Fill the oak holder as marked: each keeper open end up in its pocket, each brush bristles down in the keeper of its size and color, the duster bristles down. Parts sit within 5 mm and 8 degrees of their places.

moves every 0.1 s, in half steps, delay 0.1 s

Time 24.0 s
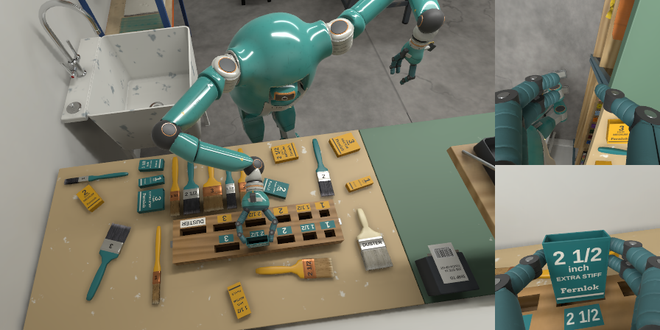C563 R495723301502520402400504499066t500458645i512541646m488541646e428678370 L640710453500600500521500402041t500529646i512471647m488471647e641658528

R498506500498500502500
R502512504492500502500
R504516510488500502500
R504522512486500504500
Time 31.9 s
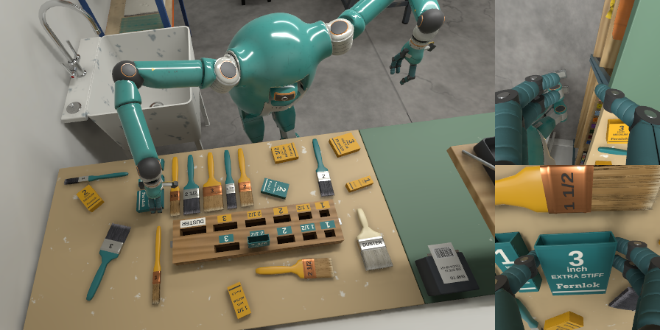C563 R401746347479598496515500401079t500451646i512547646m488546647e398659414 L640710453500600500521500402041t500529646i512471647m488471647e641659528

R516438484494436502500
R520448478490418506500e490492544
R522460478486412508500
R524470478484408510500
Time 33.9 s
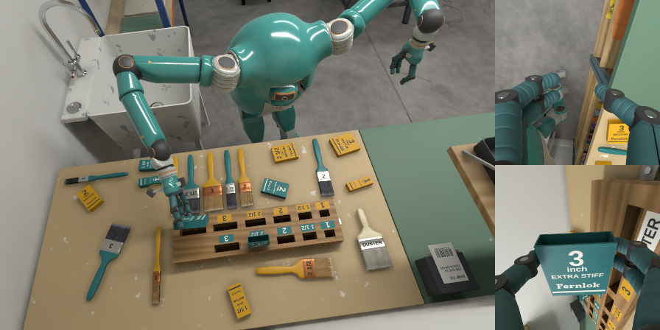C563 R439718314530547417488588546079t500451646i512547646m488546647e393663427 L640710453500600500521500402041t500529646i512471647m488471647e641659528

R552490466456466568500
R556490468454470574500
R558490470456474580500
R560490470458478586500
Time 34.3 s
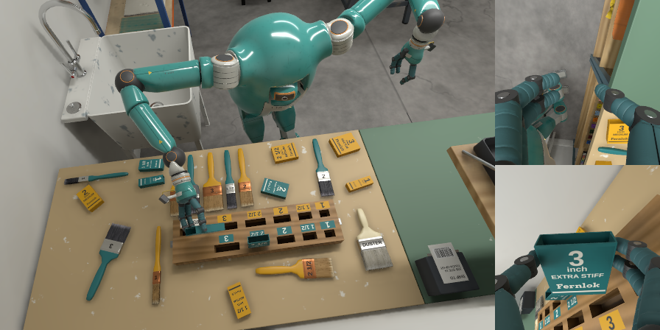C563 R449716307530536412442580513079t500451646i512547646m488546647e393671419 L640710453500600500521500402041t500529646i512471647m488471647e641659528

R562494470465482590500
R564500474476488586500
R562506476488496574500
R548516480498502550500
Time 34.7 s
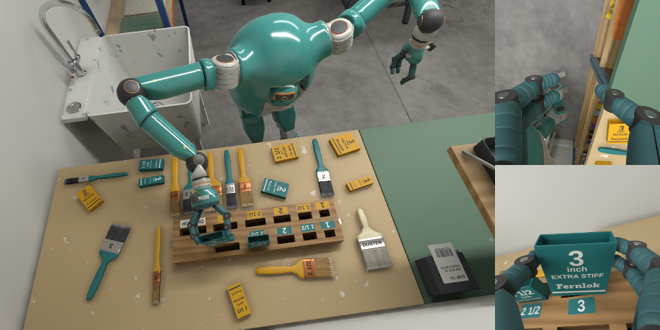C563 R463714300519531407403521487079t500451646i512547646m488546647e400666403 L640710453500600500521500402041t500529646i512471647m488471647e641659528

R532522486504504526500
R514518492504504510500
hold
R500500500
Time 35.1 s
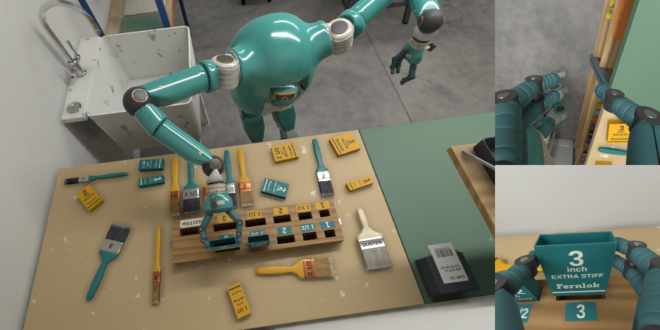C563 R469718298511535407401503489079t500451646i512546646m488546647e408663391 L640710453500600500521500402041t500529646i512471647m488471647e641659528

hold
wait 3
R500500498
hold
hold
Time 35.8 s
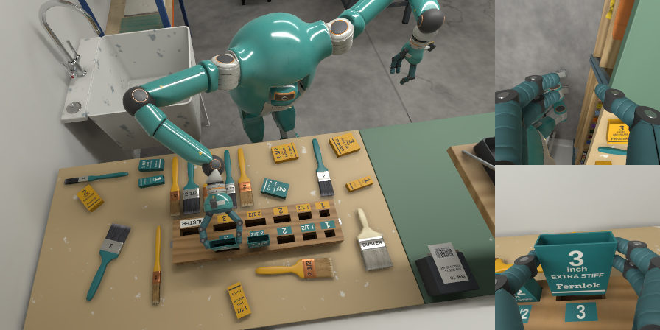C563 R469718298511535407401503489079t500451646i512546646m488546647e409663391 L640710453500600500521500402041t500529646i512471647m488471647e641659528

hold
R500510502
R500518502500500498500
R500520502
R500516500
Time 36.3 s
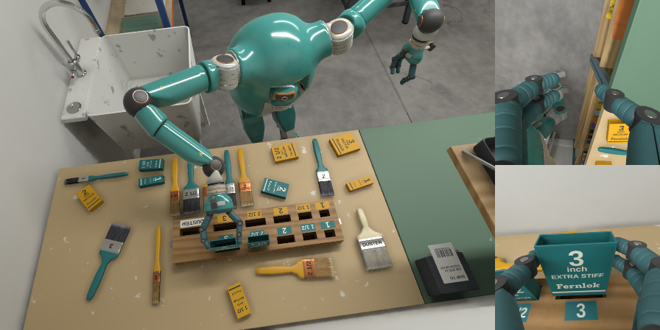C563 R469720298511535407401504489079t500451646i512546646m488546647e409664390 L640710453500600500521500402041t500529646i512471647m488471647e641659528

R500512500
R498506498
R496504496
R494504494
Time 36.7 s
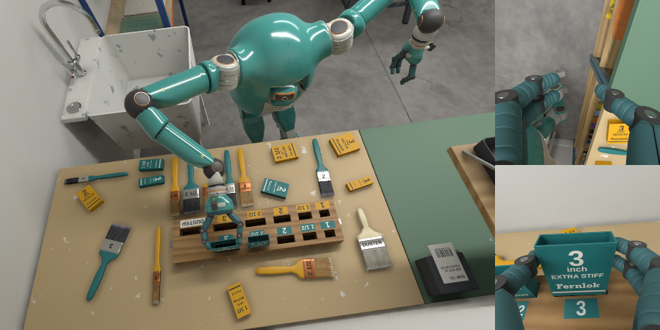C563 R469723298512535407401504489079t500451646i512546646m488546647e410664389 L640710453500600500521500402041t500529646i512471647m488471647e641659528

R496504496498500500500
R500506500496500500500
R502510506492500502500
R504516510490500502500
